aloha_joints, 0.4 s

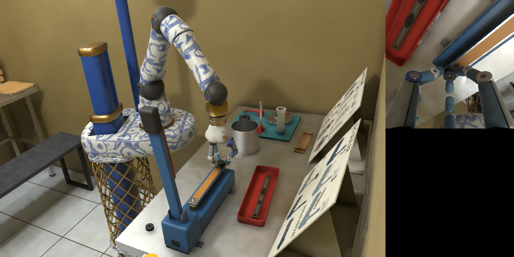R joints 44 26 -1 109 0 44 136, 368 -311 904, 0 -1 -100, -100 2 0, 27, tips 0 -21 147, 18 11 146, -19 11 146. Torso joints 512. Base. Camera 476 -1286 1533, -17 88 -45, 98 15 -10
[0.772, 0.456, -0.019, 1.903, 0.006, 0.773, 2.372, 0.19, 0.000, -0.021, 0.147, 0.018, 0.011, 0.146, -0.019, 0.011, 0.146, 0.512, 0.000, 0.000, 0.000]

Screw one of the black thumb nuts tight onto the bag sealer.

[0.939, 0.466, 0.179, 1.901, -0.109, 0.775, 1.601, 0.23, 0.000, -0.024, 0.147, 0.021, 0.012, 0.146, -0.022, 0.012, 0.146, 0.514, 0.000, 0.000, 0.000]
